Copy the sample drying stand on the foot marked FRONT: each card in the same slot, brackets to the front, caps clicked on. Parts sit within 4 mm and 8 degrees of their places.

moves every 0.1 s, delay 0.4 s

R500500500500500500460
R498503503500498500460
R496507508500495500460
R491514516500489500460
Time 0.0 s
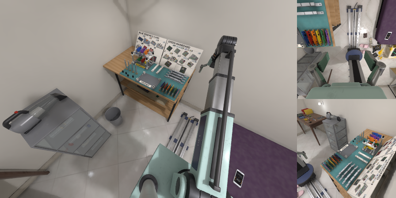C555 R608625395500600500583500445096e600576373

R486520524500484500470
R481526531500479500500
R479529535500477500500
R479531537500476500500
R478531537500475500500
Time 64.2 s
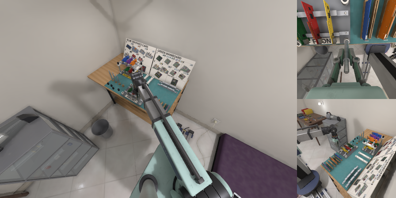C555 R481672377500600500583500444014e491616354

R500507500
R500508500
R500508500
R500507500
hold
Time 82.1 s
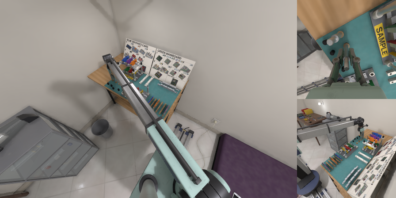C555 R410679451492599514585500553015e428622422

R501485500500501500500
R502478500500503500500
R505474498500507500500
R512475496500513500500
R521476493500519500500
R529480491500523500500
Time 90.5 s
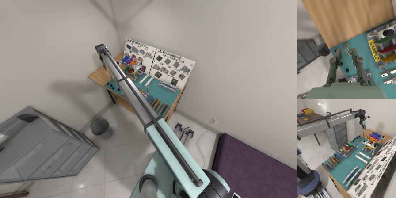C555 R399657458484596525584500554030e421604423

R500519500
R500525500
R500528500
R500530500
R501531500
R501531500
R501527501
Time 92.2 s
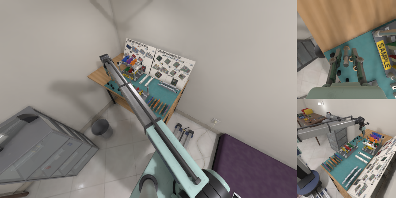C555 R399678458484596525584500554030e422623423

R500495500
R500488500
R501480499501502501500
R503473497501505502500
R509472489501511502500
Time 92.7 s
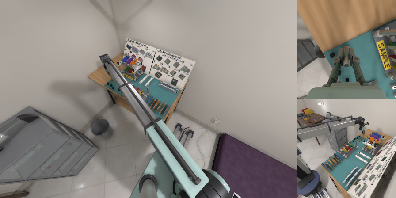C555 R399678458484596525584500554014e422623423

R516474478500517502500
R524478468499522501500
R528483462498524501500
R530488460498525500500
R530492459498525500500
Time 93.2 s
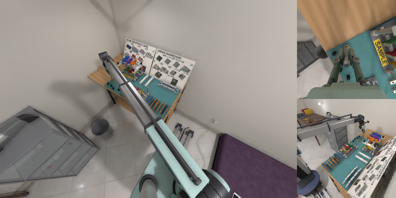C555 R401670457485595527588501548014e423615419

R530493459498525500500
R530494459498525500500
R531494459499526500500
R531494459499526500500
R531494459500526500500
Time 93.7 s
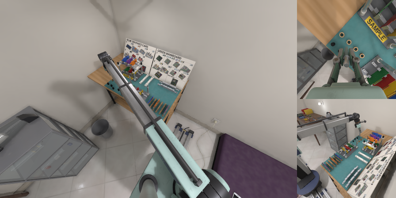C555 R412664441493596528599502517014e430610403

R531495459500525500500
R531498460501525500500
R530501460501525499500
R528506463501524498500
R523513468499522497500
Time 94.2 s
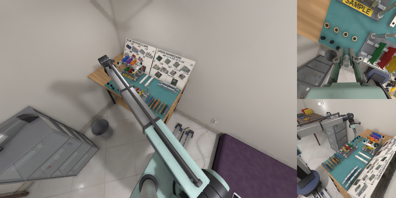C555 R424661425503596528598503481014e437608387

R516518478499517497500
R509522488
R504518495499505499500
hold
R500505500
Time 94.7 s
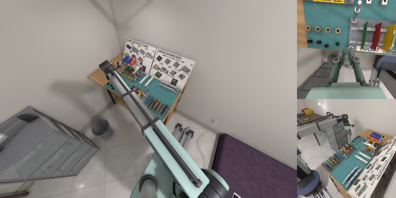C555 R435663409514596526586502449014e442611374

hold
hold
hold
hold
R500501499
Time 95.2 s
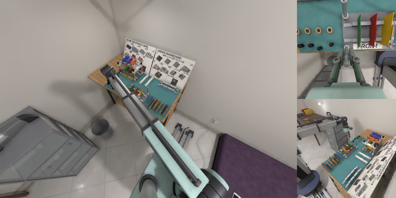C555 R437669407517596524583500444014e442615374

R500502499
R501504499
R500506500
R500507500
R500507500
R500507500
R500507500
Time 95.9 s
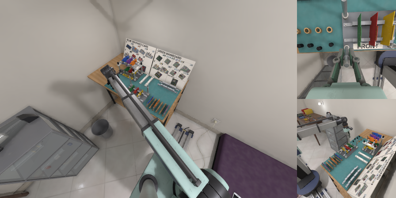C555 R437670407516596524583500444014e442616373

R500508500
R500508500
R500508500
R500508500
R500508500
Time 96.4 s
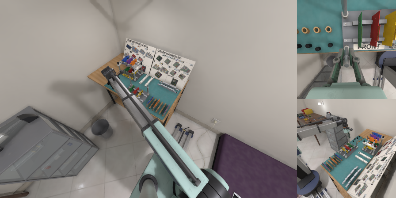C555 R437673407517596524583500444014e442619373

R500507500
hold
hold
R500501500500500500521
hold
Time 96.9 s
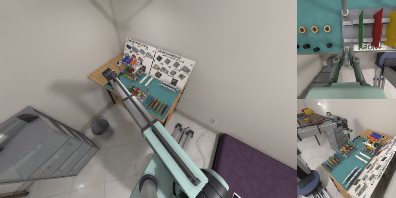C555 R437676407517596524583500444014e442621374

hold
hold
hold
R500493500
R500483500
R500465500
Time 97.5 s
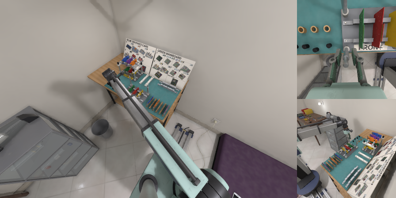C555 R437677407517596524583500444036e442622374

R500449500
R500442500503499503500
R500442501508498507500
R505443504509498509500
R512441508508497509500
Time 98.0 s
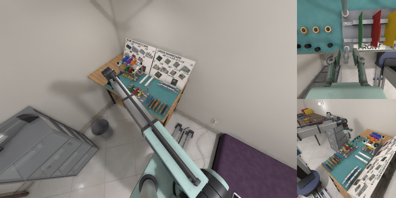C555 R437670407516596524583500444036e442614373

R526449518504498506500
R540464527501500504500
R552488534498501502500
R557507537495502501500
R559520537494502500500
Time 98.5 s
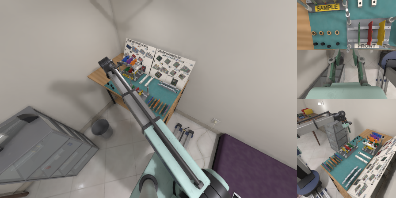C555 R440644410506594533584513447036e450594370

R559525537493502500500
R558528537493502500500
R558528537493502501500
R558528537493502501500
R558528537493501501500
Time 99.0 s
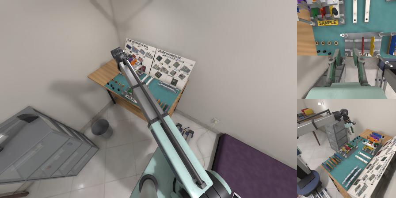C555 R459644422505596529582512445036e470594386

R557530537493501501500
R555533535493501501500
R551541532492500502500
R545548528491499502500
R535554522490498502500
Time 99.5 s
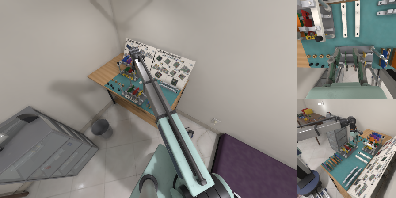C555 R483655437504598519581508442036e491603405

R524556515490497502500
R513549508492497501500
R506539503495498501500
R502524501497499500500
R501513500
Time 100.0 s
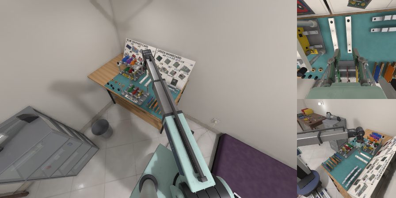C555 R502673449501600507581503442036e507619422

hold
hold
hold
R500504500
R500509500
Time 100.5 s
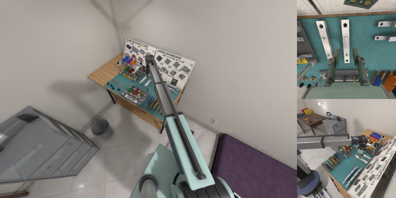C555 R504686450500600500583500444036e509628425

R500514500
R500517500
R500517500
R500517500
R500517500
R500515500
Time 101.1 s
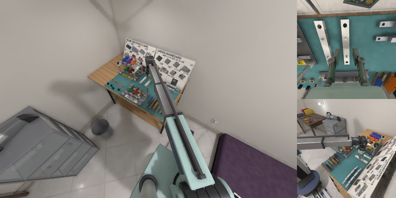C555 R504689450500600500583500444036e509631425

R500510500
hold
hold
hold
R500501500500500500464
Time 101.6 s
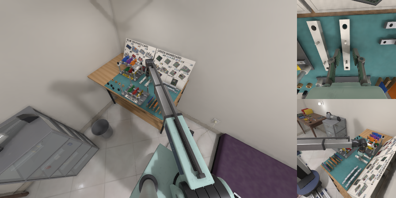C555 R504696450500600500583500444036e509637426

hold
hold
R500500500
R500498500
R500490500
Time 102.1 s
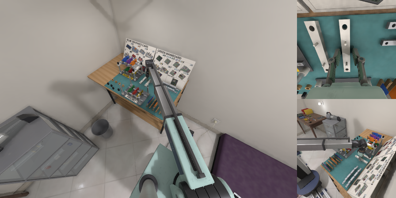C555 R504696450500600500583500444021e509637425

R499479499
R499461495
R497447489
R495439478
R493440468
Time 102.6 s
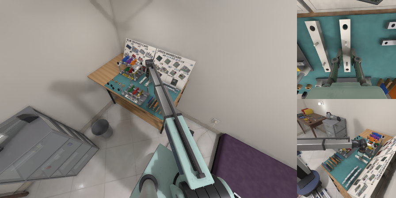C555 R504693450500600500583500444021e509635425

R490446456
R488454447
R486461440
R486467436
R486470434
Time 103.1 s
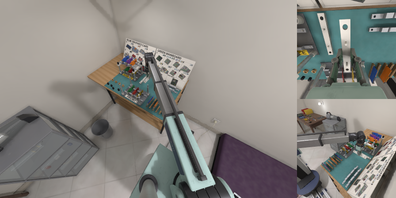C555 R502672441500600500583500444021e507616416

R486472433
R486473433
R486476434
R486486439
R488498447
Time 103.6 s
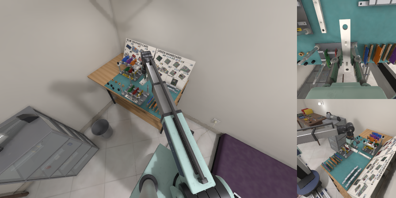C555 R496658416500600501583500444021e502603391

R492511464
R496517482
R499514494
hold
hold
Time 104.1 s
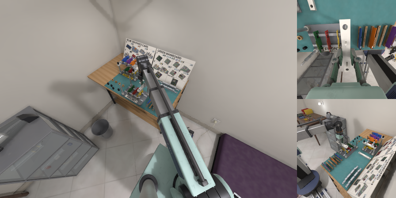C555 R491654391500600501583500444021e499600369

R500500500
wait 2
R499501500
R499502500
R499504500
R500506500
R500507500
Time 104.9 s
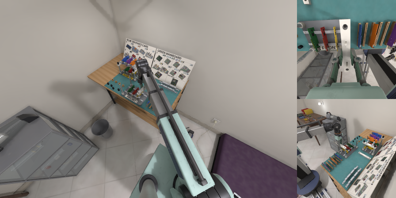C555 R490657391500600500583500444021e499603367

R500507500
R500507500
R500508500
R500508500
R500508500
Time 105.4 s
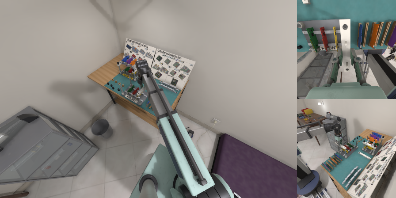C555 R490659391500600500583500444021e498605367

R500507500
R500507500
R500507500
R500508500
R500508500
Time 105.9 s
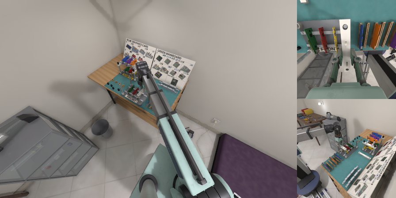C555 R490662391500600500583500444021e498607367

R500508500
R500507500
R500507500
R500505500
hold
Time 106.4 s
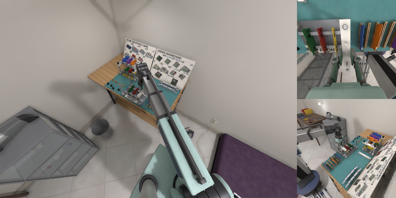C555 R490665391500600500583500444021e498610367

hold
R500502500500500500515
hold
hold
hold
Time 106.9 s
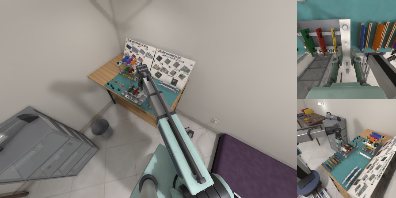C555 R490667391500600500583500444021e498611367

R500494500
R500484500
R500472505
R500461515
R499465532
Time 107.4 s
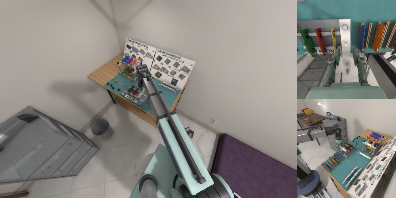C555 R490667391500600500583500444036e498612367

R499481550
R499502563
R499517569
R499525570
R499528570
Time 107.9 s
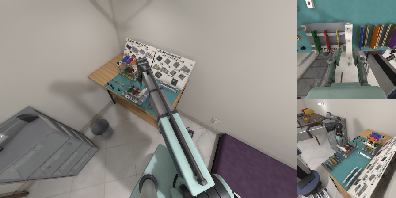C555 R490655401500600500583500444036e498601375

R499529569
R499529570
R499530569
R499531568
R499534563
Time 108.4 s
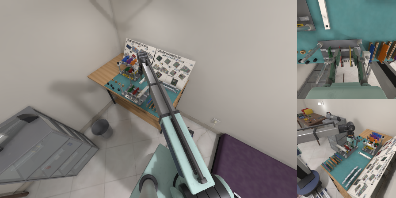C555 R490664427500600500583500444036e497608403

R500536555
R500535542
R500532525
R499523512
R499513503
